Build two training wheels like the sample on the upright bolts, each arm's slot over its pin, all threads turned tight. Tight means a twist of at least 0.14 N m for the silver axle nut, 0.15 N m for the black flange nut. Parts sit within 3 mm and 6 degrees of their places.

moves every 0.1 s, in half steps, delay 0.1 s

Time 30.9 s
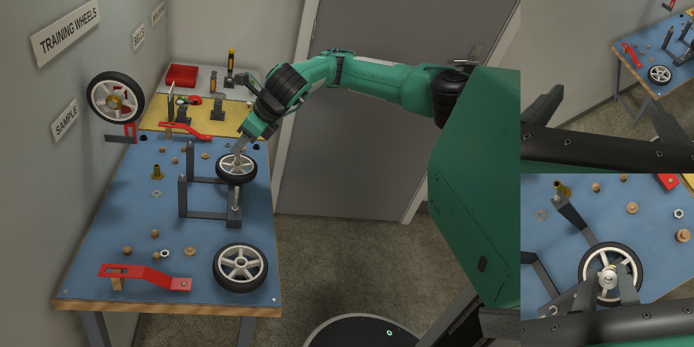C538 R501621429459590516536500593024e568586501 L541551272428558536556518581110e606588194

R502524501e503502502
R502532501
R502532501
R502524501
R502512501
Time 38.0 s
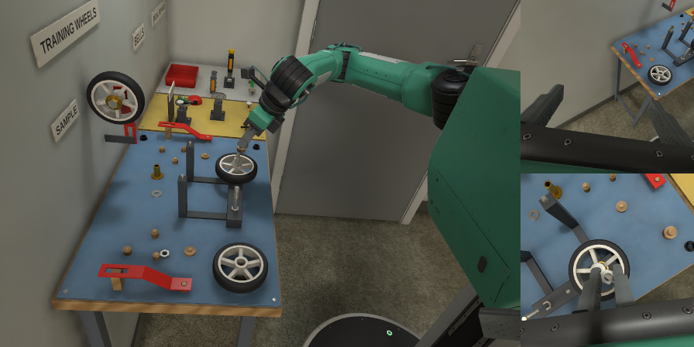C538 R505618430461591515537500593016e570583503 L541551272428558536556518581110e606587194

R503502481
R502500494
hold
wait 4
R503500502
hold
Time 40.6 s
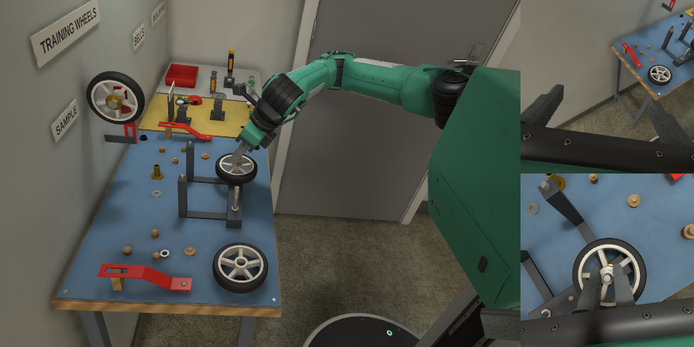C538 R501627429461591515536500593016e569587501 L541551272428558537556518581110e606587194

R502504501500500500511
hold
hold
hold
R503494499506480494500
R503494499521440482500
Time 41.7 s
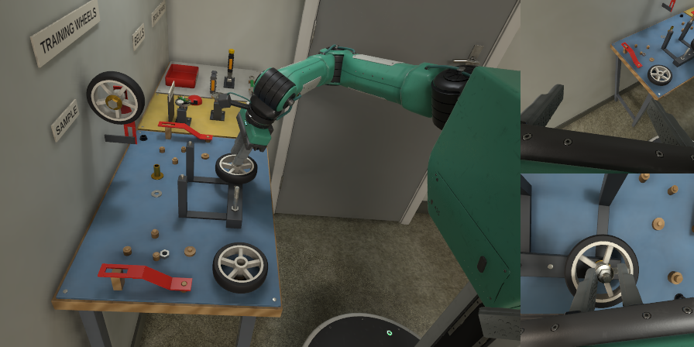C538 R502627429472595511454476585027e567581501 L541551272428558537556518581110e606587194

R503500499521394478500
R503498499518394478500
R502498501516394479500
R503500502515394481500
R504500500512392481500
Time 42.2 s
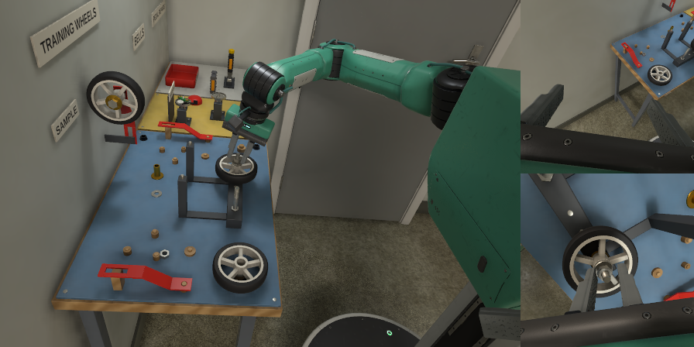C538 R502627429484598506402483507027e566579501 L541551272428558537556518581110e606587194

R503500499509392482500e489490495
R503500499506392483500
R503500499502390485500
R503500499500390486500
R503498499499414490500
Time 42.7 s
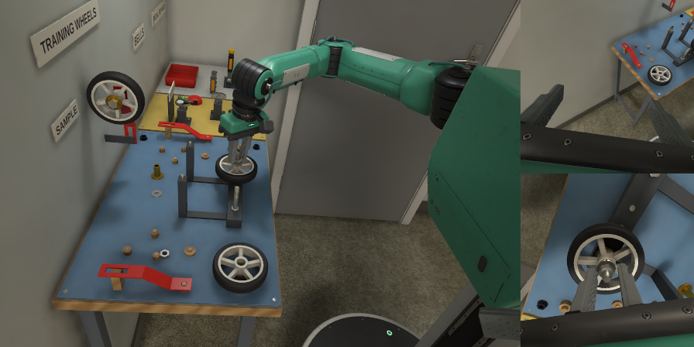C538 R502628429496600501439498421027e564577500 L541551272428558536556518581110e606588194

R503498499499456494500
R502498501499488497473
R502500501500500500500
hold
hold
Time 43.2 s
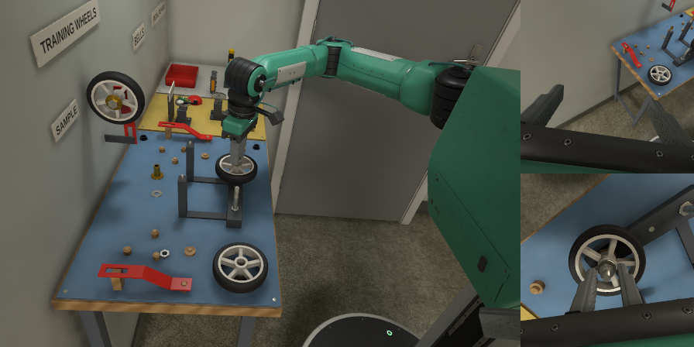C538 R502628429500600500464500407027e563577500 L541551272428558537556518581110e606588194

hold
R503498499
R503498499500524500500
R503498499500568500500
R503498499500600500500e497500498
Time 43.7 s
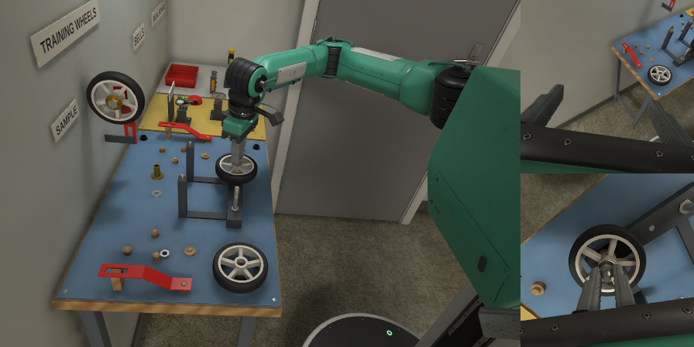C538 R503628429500600500453500412016e563578500 L541551272428558536556518581110e606588194

R503498499498612499500
R501498498497614501500
R501498498498614499500
R501498498498612499500
R501498498499612502500
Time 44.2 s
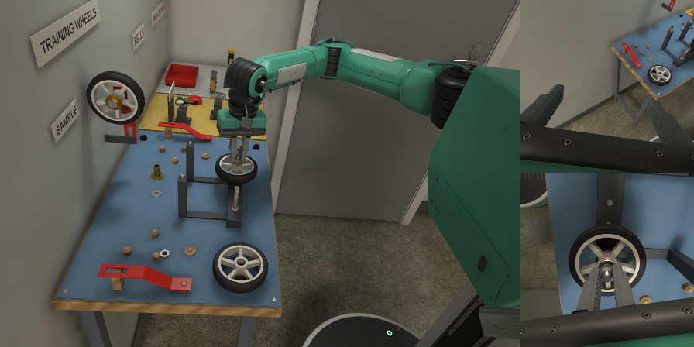C538 R503628429500600500400500493016e563579500 L541551272428558536556519581110e606588194

R499498497499614502500e498500499
R498498499497614501500
R498498499497614501500
R498498499500614500500
R498498499500614500500
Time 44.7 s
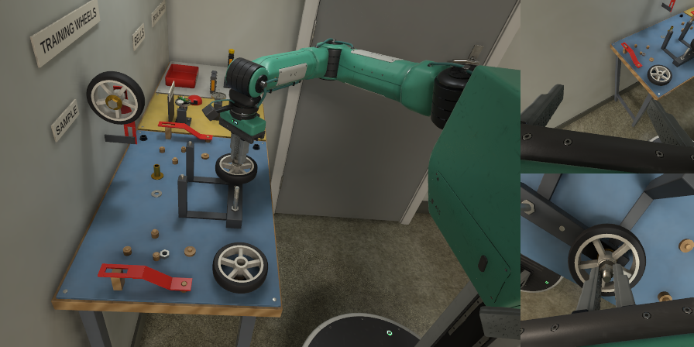C538 R503628429500600500442500581016e563580499 L541551272428558537556518581110e606588194

R497498501499614502500
R497498501499612502500
R497498501499614502500e498500499
R497498501499614502500
R496498502499614502500
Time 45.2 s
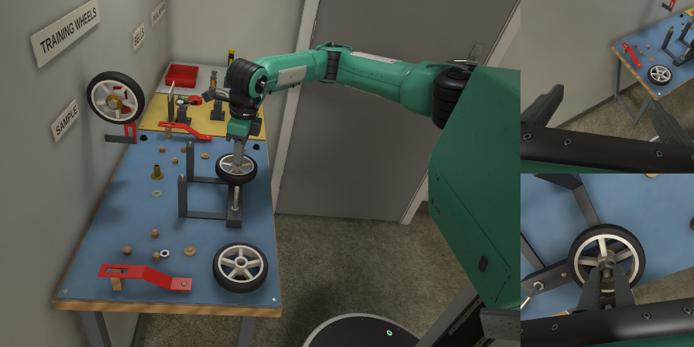C538 R503628428501600500539500592016e563581499 L541551272428558536556518581110e606588194

R496498502499614502500
R498498503499614502500
R498498503499614502500
R498498503500614500500
R498498503500588500500
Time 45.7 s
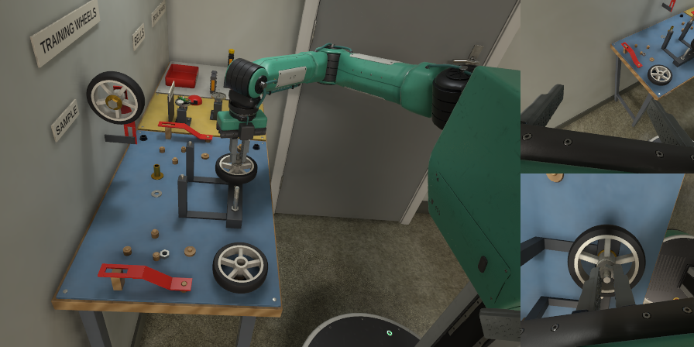C538 R503628428500600500599500515016e563583499 L541551271428558537556518581110e606588194

R500498504499546502500
hold
hold
hold
R500498504502500501510
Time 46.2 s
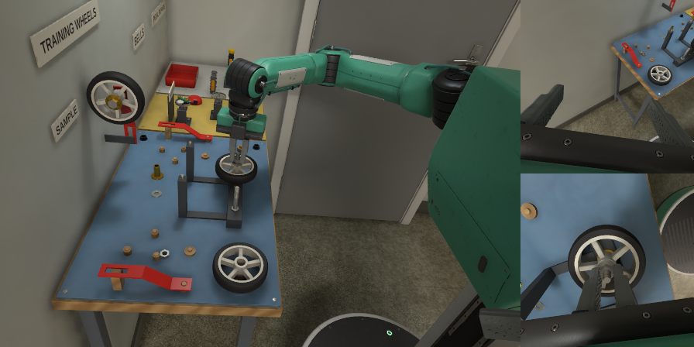C538 R503628428500600500599500484016e564584499 L541551271428558537556518581110e606588194

hold
hold
hold
R503498499500472500500e497492501
R504498498500426500500
